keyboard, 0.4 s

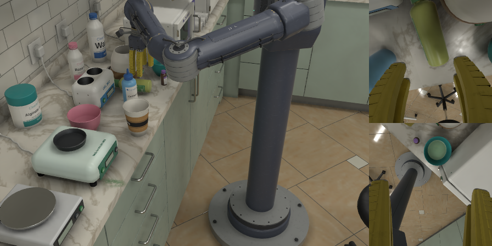R -63 504 1561, 0 100 0, -37 0 93, 110. L -173 746 1409, -2 100 1, 39 0 92, 70. Camera 852, -1 58 81, 100 1 0

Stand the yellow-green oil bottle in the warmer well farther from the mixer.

L> a13 f17 w12 k1 q11 l3 x1
